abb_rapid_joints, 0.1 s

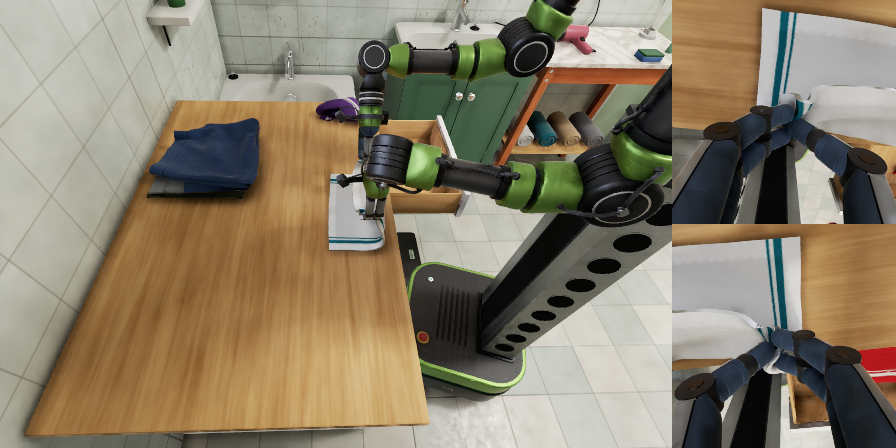R joints -16 11 79 40 -90 90, 491 -30 947, -1 0 -100, 28 -96 0, 0, tips 0 -16 144, 12 -2 145, -12 -1 144. L joints 3 -8 100 39 -81 103, 430 173 948, 0 0 -100, 32 -95 0, 0, tips 0 13 144, 12 0 145, -12 -1 146. Torso joints 833. Base. Camera 380 705 1564, 15 -60 -78, -96 -28 3
T_ROB_R: MoveAbsJ [-16.0,10.6,78.7,39.9,-89.7,89.6], vmax, fine, tool0;
T_ROB_R: g_MoveTo 0.0;
T_ROB_R: Set_thumb [0.0,-16.4,144.0];
T_ROB_R: Set_index [11.5,-1.8,145.0];
T_ROB_R: Set_middle [-11.5,-1.2,144.0];
T_ROB_L: MoveAbsJ [3.3,-8.4,100.2,38.8,-81.4,103.2], vmax, fine, tool0;
T_ROB_L: g_MoveTo 0.0;
T_ROB_L: Set_thumb [0.0,12.5,144.0];
T_ROB_L: Set_index [11.5,-0.5,145.4];
T_ROB_L: Set_middle [-11.5,-0.6,146.3];
Set_torso [833.4];
Set_base [0.0,0.0,0.0];

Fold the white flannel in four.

T_ROB_R: MoveAbsJ [-16.0,13.5,72.6,39.9,-87.3,87.4], vmax, fine, tool0;
T_ROB_R: Set_thumb [0.0,3.4,134.7];
T_ROB_R: Set_index [11.5,-16.2,137.0];
T_ROB_R: Set_middle [-11.5,-13.1,137.5];
T_ROB_L: MoveAbsJ [4.1,-5.6,95.1,39.2,-80.4,100.9], vmax, fine, tool0;
T_ROB_L: g_MoveTo 0.2;
T_ROB_L: Set_thumb [0.0,-8.1,133.4];
T_ROB_L: Set_index [11.5,14.6,137.1];
T_ROB_L: Set_middle [-11.5,17.3,136.5];
Set_base [-0.2,-0.1,0.0];
